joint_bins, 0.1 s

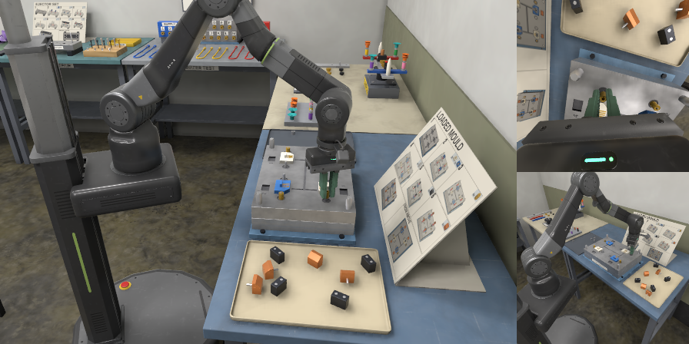R joints 33 52 70 0 58 60, 515 -375 113, 0 0 -100, -100 6 0, 11. Torso joints 505. Base. Camera 104 -1207 687, 23 84 -49, 96 -28 -2

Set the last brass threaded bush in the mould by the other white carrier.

128 129 128 128 127 128 1 128 128 128 128
